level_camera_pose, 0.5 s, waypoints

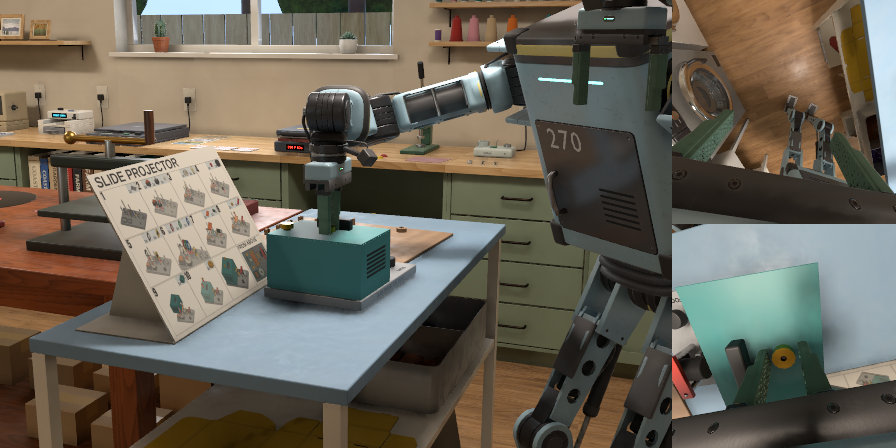R -13 340 1517, 0 100 -1, -37 0 -93, 32. L 382 84 1167, 0 100 0, -56 0 83, 110. Base. Camera 1282, 0 22 98, 100 0 0
R497585629500600499463500407032 L596521542500600500444500583110 B500500500

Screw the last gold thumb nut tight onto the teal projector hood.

R497585629501600499562499422032 L595521542501600500444500583110
